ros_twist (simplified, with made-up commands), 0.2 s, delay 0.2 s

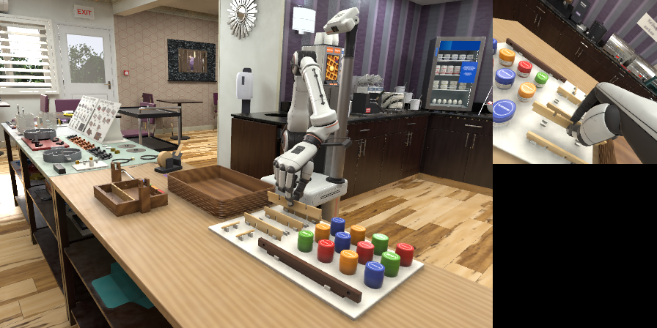R 477 316 861, 8 -1 -100, 99 -11 8, 0, tips 22 57 176, 24 77 178, 9 61 94, -14 57 84, -30 57 75. Base. Camera 1314 938 1248, -68 -69 -25, -72 70 3

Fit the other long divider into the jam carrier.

twist: {linear: {x: 0.001, y: 0.002, z: 0.004}, angular: {x: 0.00, y: 0.00, z: 0.00}}
gripper: {position: 0.000}
thumb: {thumb_x: 0.000, thumb_y: 0.000, thumb_z: 0.000}
index: {index_x: 0.000, index_y: 0.000, index_z: 0.000}
middle: {middle_x: 0.000, middle_y: 0.005, middle_z: -0.005}
ring: {ring_x: 0.001, ring_y: 0.005, ring_z: -0.005}
little: {little_x: 0.000, little_y: 0.000, little_z: 0.000}
cmd_vel: {linear: {x: 0.000, y: 0.000}, angular: {z: 0.00}}
